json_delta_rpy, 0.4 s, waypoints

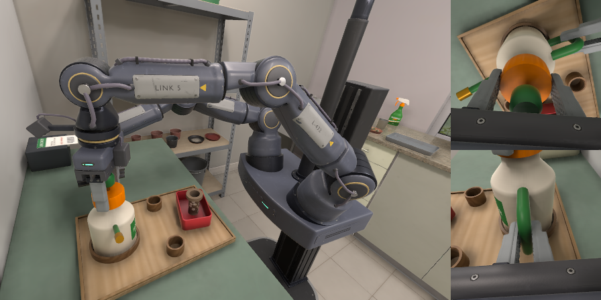R 642 14 78, -16 91 -37, 99 17 0, 13. L 629 90 160, 0 0 -100, -29 -96 0, 58. Base. Camera 587 490 471, -41 -79 -46, -91 40 13

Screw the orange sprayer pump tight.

{"right": {"position": {"x": 0.0, "y": -0.1, "z": -0.3}, "rotation": {"roll": -0.2, "pitch": 0.0, "yaw": 0.0}, "grip": 0.06}, "left": {"position": {"x": 0.5, "y": 0.0, "z": 0.3}, "rotation": {"roll": 0.0, "pitch": 0.1, "yaw": -10.0}, "grip": 0.47}}
